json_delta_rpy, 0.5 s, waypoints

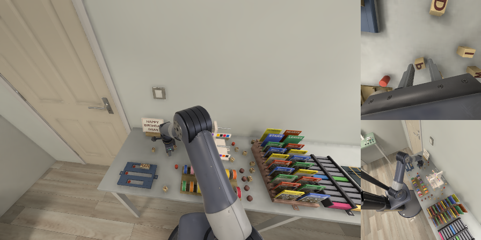R 498 288 29, 0 0 -100, 92 39 0, 35. Base. Camera 26 163 730, 76 7 -65, 10 -100 0

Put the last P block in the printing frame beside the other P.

{"arm": {"position": {"x": -0.4, "y": 0.0, "z": -2.4}, "grip": 0.00}}
